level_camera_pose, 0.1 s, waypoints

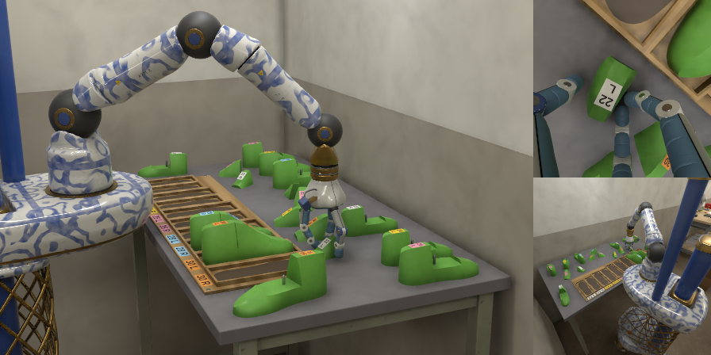R 114 587 1537, -1 100 -1, -49 0 87, 38, tips 0 -58 146, 10 6 147, -10 6 147. Base. Camera 1456, 0 27 96, 100 2 0
R528647634499600499451500587038t500500500i500500500m500500500 B500500500

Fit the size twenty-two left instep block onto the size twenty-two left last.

R528647634500600500452500588038
